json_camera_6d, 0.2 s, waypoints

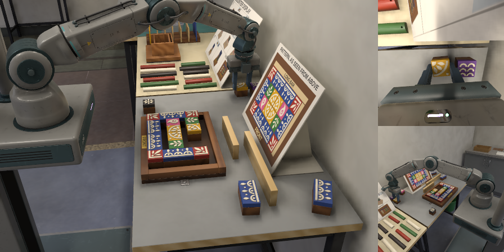R 197 -152 1410, 1 80 60, 99 -11 13, 40. Base. Camera 640, -3 -86 -52
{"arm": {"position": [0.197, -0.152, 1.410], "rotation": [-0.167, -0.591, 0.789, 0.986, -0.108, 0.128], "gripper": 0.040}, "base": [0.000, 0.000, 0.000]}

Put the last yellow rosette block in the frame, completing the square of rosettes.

{"arm": {"position": [0.197, -0.154, 1.408], "rotation": [-0.167, -0.591, 0.789, 0.986, -0.108, 0.128], "gripper": 0.001}, "base": [0.000, 0.000, 0.000]}
